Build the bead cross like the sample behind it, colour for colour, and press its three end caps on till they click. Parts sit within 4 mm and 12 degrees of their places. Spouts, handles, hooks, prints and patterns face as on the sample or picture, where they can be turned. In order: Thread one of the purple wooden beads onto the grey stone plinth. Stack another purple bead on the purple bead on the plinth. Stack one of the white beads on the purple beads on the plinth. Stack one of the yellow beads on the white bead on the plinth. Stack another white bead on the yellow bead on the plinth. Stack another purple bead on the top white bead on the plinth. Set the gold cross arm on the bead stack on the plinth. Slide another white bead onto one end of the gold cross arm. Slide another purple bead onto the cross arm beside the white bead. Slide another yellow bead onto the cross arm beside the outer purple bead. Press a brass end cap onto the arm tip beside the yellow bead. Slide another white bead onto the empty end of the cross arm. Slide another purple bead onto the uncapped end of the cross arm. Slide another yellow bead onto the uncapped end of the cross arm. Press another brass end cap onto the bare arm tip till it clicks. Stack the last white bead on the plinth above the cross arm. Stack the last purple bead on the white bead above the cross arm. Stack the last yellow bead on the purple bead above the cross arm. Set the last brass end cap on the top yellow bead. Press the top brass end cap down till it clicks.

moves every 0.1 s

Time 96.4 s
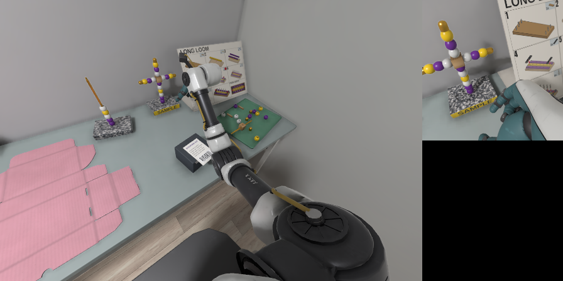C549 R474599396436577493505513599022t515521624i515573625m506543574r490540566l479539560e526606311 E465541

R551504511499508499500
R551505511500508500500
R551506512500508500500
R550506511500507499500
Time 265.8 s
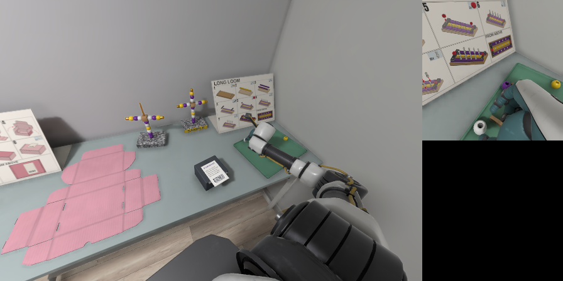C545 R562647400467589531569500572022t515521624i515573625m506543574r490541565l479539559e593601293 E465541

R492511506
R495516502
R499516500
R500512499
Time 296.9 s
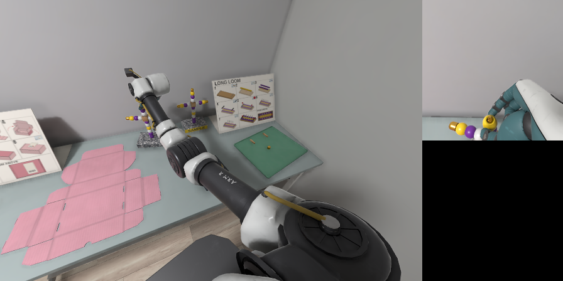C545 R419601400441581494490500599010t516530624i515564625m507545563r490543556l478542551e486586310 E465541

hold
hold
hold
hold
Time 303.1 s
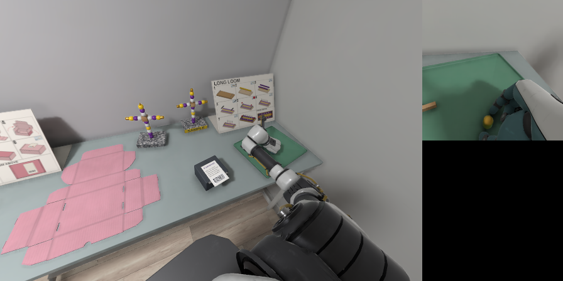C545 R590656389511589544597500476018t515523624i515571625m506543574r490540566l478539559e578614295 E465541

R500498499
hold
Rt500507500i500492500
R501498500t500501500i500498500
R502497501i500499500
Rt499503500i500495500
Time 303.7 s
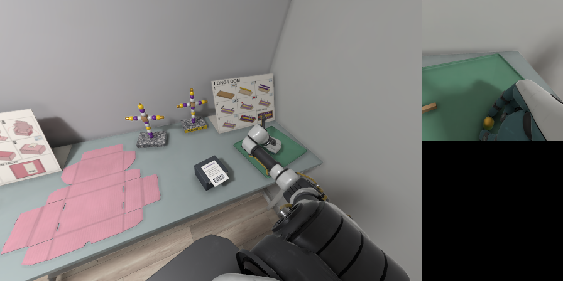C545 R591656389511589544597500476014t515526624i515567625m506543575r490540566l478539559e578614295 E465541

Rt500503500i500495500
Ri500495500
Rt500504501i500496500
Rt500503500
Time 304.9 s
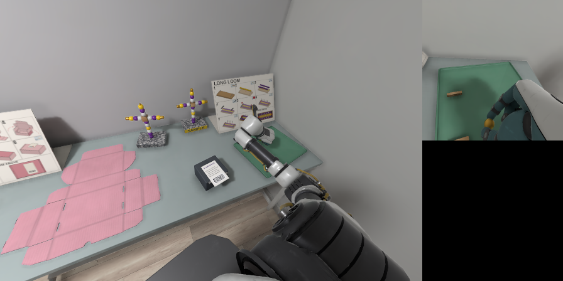C545 R572639390501589545600500498005t515531624i516558625m506544570r490540562l479539556e578612296 E465541

R451477503500483500500i502491497m500500497r500500497l500500498
R451478503500483500500t502509498i501492498m500500497l500500498
R451479503500483500500t501508498i501493498m500500497r500501497l500500498
R450480503500483501500t501507498i500494498m500500497l500501498
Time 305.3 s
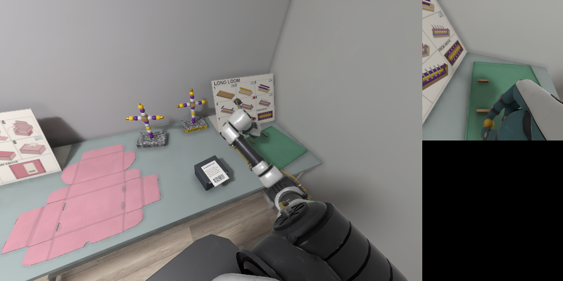C545 R550630392490589544597500524005t515531624i516559626m507544567r490540559l479540553e565619299 E465541

R450480503500483501500t501505499i501496499m500501498
R450481503501484500500t501504499i500497499r500501500l500501500
R450481503501484500500t501504499i500498499m500500502r500501502l500500502
R450481503500483500500t501503499m500499503r500500503
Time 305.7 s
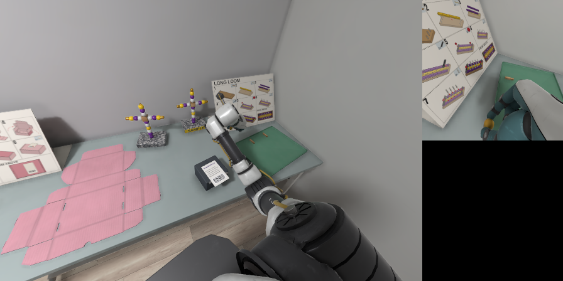C545 R528622393479589540589500547006t515531624i516559626m507545565r490542558l478541553e546623301 E465541

R449481503500483500500m500499504r500499503l501499503
R449482503500483500500t501506499i501494499
R449482503501483500500t501510497i502490497m500500499r499500499l501500500
R449482504501483501500t501512497i502489497m500500497r499501498l500500498
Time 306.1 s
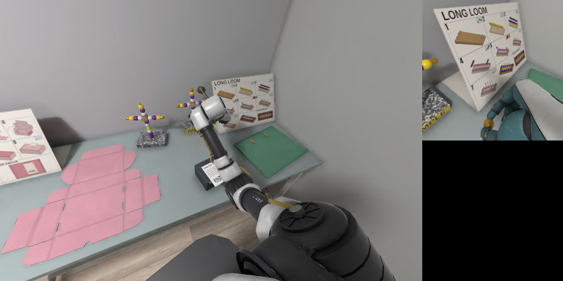C545 R506615395470589533574500567005t516531624i516559626m507544569r490541561l479540555e528621303 E465541

R449482503500483501500t501509497i501491497r500500497
R450483503500483500500t501508498i501492498m500500497r500501497l500500498
R450483503500483500500t501506498i501494498m500501498l500501498
R449483503500483501500t500505499i500496499m500501499r500501500l500501499
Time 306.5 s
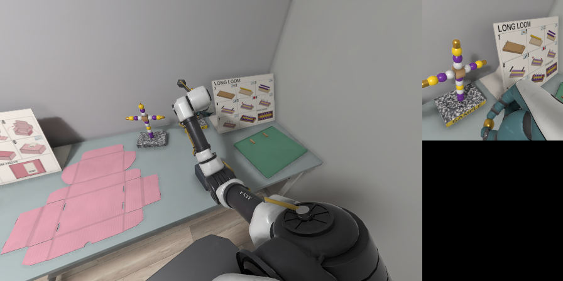C545 R484608397462589524554500584005t516531624i516559626m507544565r490542558l478540553e512615305 E465541

R448482503501483501500m500500502l500500501
R449483503501484500500i500496499r500500502
R449482503500484500500t501505499l501500502
R449483504500483501500t501504499i501496499m500500502r500499502
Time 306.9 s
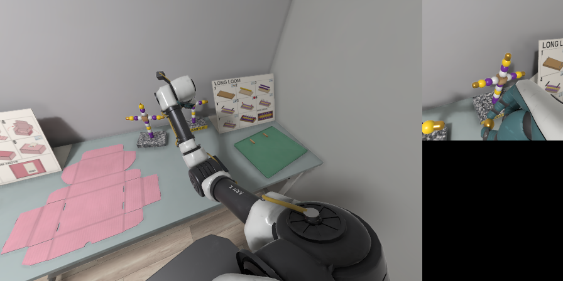C545 R462601398458589514532500595005t515531624i516559626m507544567r490542559l478540554e499606307 E465541

R448482504500483501500t501503500i501497499m500500502r500499502l501500502
R449483503501484500500i500497499m500500503r500499502l500499502
R449482503501484500500t500502499r500500502l500499502
R452483503500484501500t500502499i500498499m499500503r500500502l500499502
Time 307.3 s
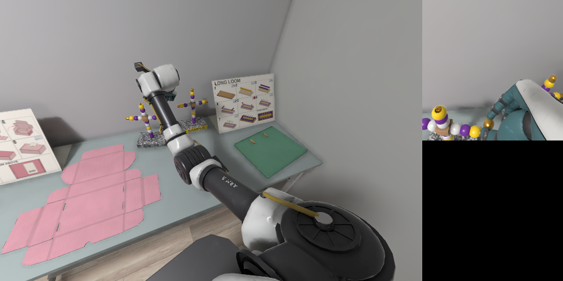C545 R439595400455589503507500600006t516531625i516559626m507544569r490541562l479540556e489592310 E465541

R456483503500485501500r500500502
R468488502501489501500t500503499
R479491500501494501500t501508498i501493498
R491495499500497500500t501512497i502489497m500500497r500500497l500501498
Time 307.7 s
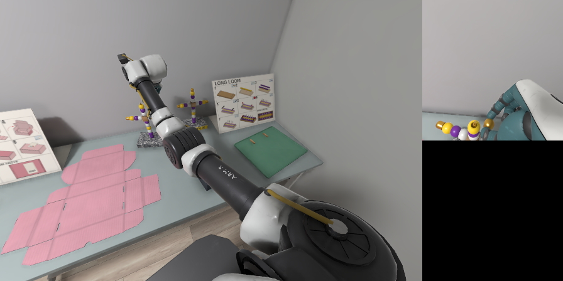C545 R425590401455589496491500600006t515531624i516560625m506544571r490541563l479539557e485577312 E465541

Rt501513497i502488497l501501498
Rt501511497i502489497l501501498
Rt500506499i500493498m500500497r500500497l501501498
Rt500504499i500496498r500501498l500500498
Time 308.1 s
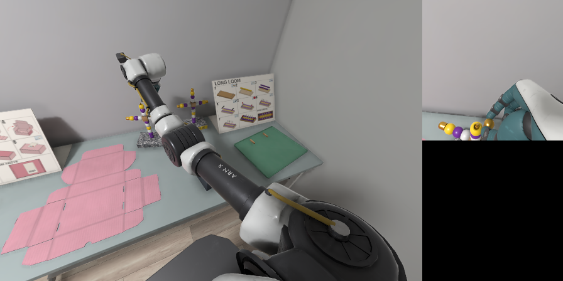C545 R424590401455589495489500599004t515532624i516559626m506544568r490541560l479540555e484576313 E465541

hold
Rt501504499m501500500r499501500
R500499498i501497499m500500501r499500501l500500501
Rt501505498i501496499m500500502r500500502
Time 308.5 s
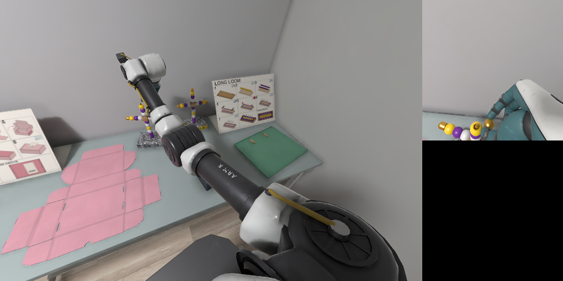C545 R424590401455589495489500599005t515531625i516559625m507544567r490542559l479540553e484576313 E465541

hold
Rt500505499
Rt500505499i500494499
R496498498m500500499r500500499
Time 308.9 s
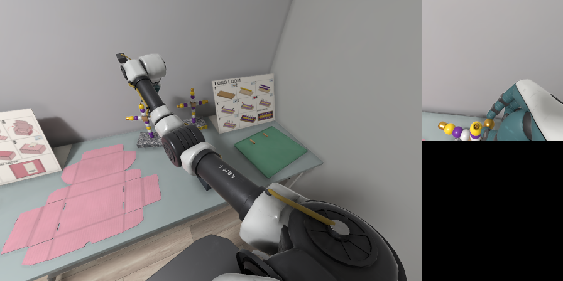C545 R424590401455589495489500599005t516531624i516559626m506544568r490542561l478540555e484576313 E465541

R491499497498500500500
R488499497i501495498
R488498497498500500500
R492501497
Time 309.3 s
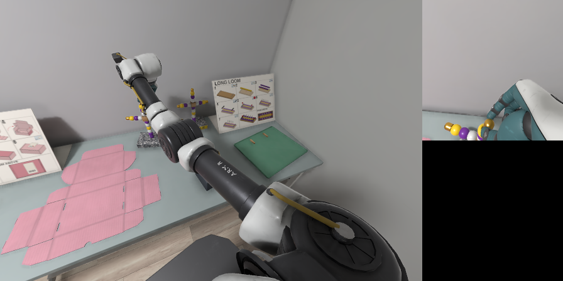C545 R419590401455589492489503599005t516531624i516559626m506544567r490542560l478540555e483570313 E465541

R497502498
R500505498m500500501r500500501
R501505498
R500503498
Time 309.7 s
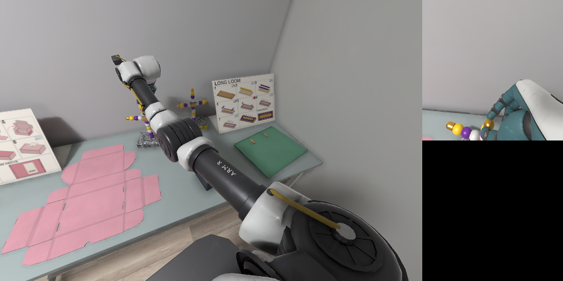C545 R419593400455589492489504599005t516531624i516559625m506544568r490541560l478540555e483571312 E465541

hold
hold
hold
hold
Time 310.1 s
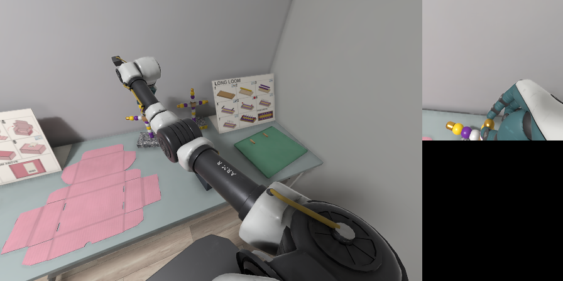C545 R419593401455589492489503599005t515531624i516559625m506544568r490541561l478540555e483571312 E465541

hold
R500498497
hold
hold
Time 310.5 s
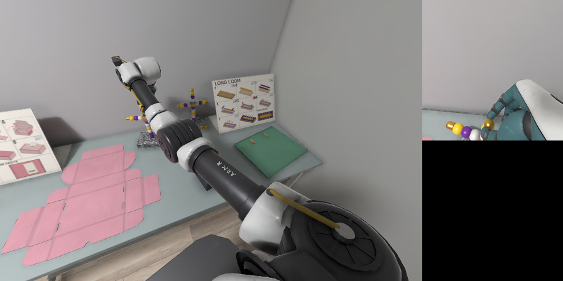C545 R419593400455589492489503599005t515531624i516559625m506544568r490542561l478540555e482571312 E465541

hold
hold
hold
hold
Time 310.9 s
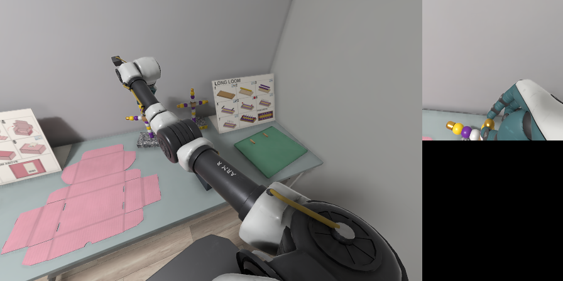C545 R419593400455589492489503599005t515531624i516559625m506544568r490542561l478540555e482571312 E465541

hold
hold
hold
hold
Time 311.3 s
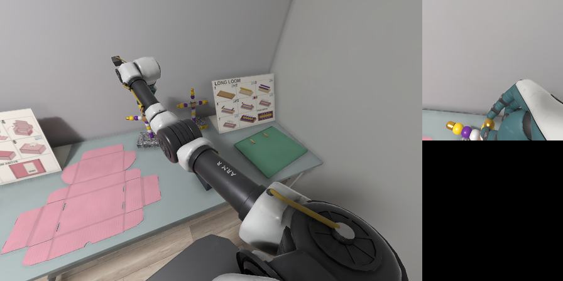C545 R419593400455589492489503599005t515531624i516559625m506544568r490542561l478540555e482571312 E465541

hold
hold
hold
R501501498
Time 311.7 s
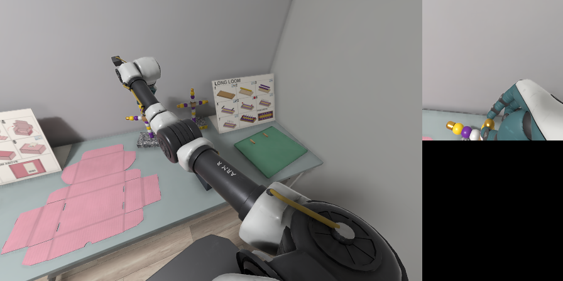C545 R419593400455589492489503599005t515531624i516559625m506544568r490542561l478540555e482571312 E465541

R501503498
R500504498
R500503497
R500503497t501506499i501493499m500500499r500500499
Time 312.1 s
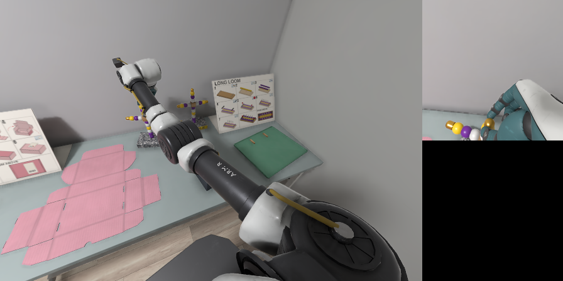C545 R419594401455589492489503599005t516532624i516559625m506544568r490542561l478540555e483572312 E465541

Rt501507498i501492498m500500498r499500498l500500499
Rt500508498i501490497m500500497r499500497l500501498
Rt499507498i501491497m500500497
Rt499506499i501493498r500501498
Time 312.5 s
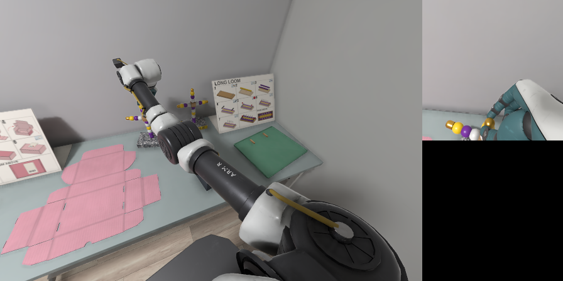C545 R419595401455589492489503599004t517532624i516559626m506544566r490541558l478541553e482572312 E465541

Rt499504499i501494498m500500499r500501500
R500499498i501495498m500500501r500500501l501499501
R500497498t498503500i500496499m500500503r500499502l501499502
R500495498r500499502
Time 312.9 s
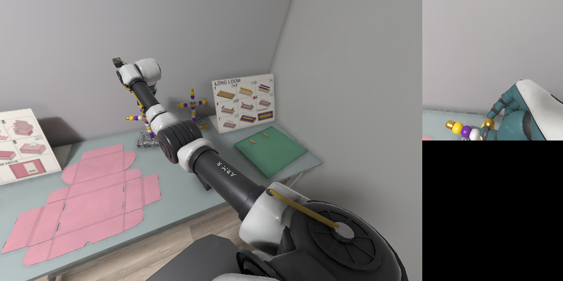C545 R419594401455589492489503599005t516532624i516559625m507544566r490542559l479541554e483572312 E465541

R500494497t499506499i501494499
Rt500505498i501494498
R500496498i501495498
Rt501503499m500500501r500500501l500500501
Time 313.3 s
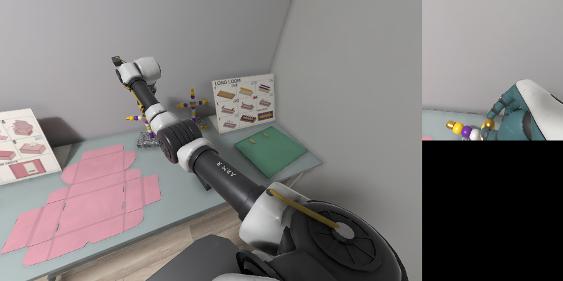C545 R419593400455589492489504599005t515531624i516559625m507544568r490541560l479540554e482571312 E465541

Rt501503499i500497499m500499502
Rt501506499i500495499m500499501
Rt501509498i501492498m500500499r500500499l501500499
R501497498m500500497r500501497l501501498
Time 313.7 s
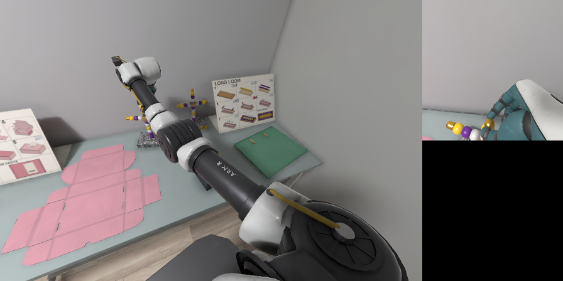C545 R419593400455589492489503599004t515532624i516559626m507543569r490541561l478540555e482571312 E465541

R501496498t501507498i501493498
R500496498t501505499i501495499m500500498
Rt501504499i501496499m500501500r500500501
Rt500503499m500500501r500499502l500499501
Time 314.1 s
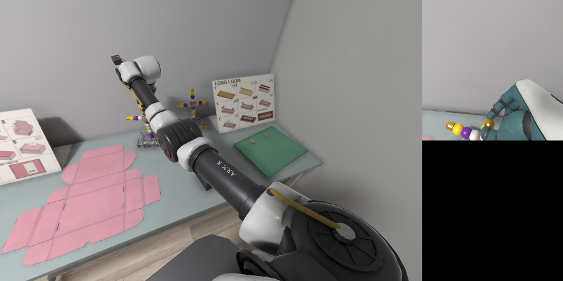C545 R419592400455589492489503599005t516532624i516559626m507544566r490542558l479541553e483571312 E465541

Ri500497499m500500502l500499502
Rt500502499i500498499m500499503r500499503l500499503
R500501497t500502500m500500503
R500503497m500500503r500500503l501499502
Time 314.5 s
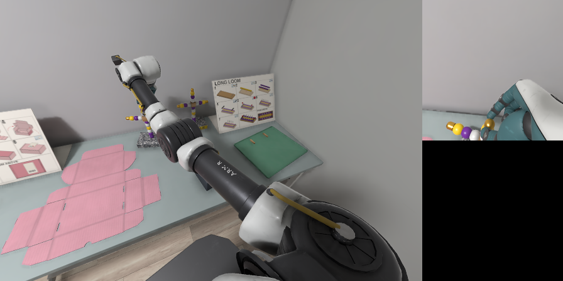C545 R419592400455589492489503599005t515531624i516559626m507543569r490541561l478540556e482571312 E465541

R500504498t501506499i501495499r500500501
R500503498t501508498i501493498m500500499r500500499l500500499
R501502498t501506498i501494498m500500497r500500497
Rt499504499i500495499l500501498
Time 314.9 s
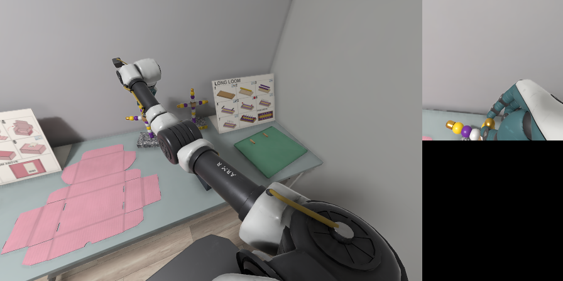C545 R419594400455589492489503599004t516532624i516559626m507544570r490541562l479539556e483572312 E465541

Rt499503499i500496499m500500499r500500499
Rt499505499i501494499
Rt499504499
Rt499503500i501496499
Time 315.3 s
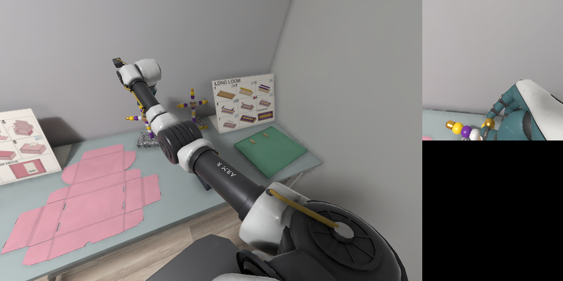C545 R419594401455589492489503599005t516532624i516559626m507544568r490541561l478540555e483572312 E465541

Rm500500501r500500501l500500501
Rt499502500i500497499m500500502r500500502
Rl501499502
Rt499501500i500498500l500500501
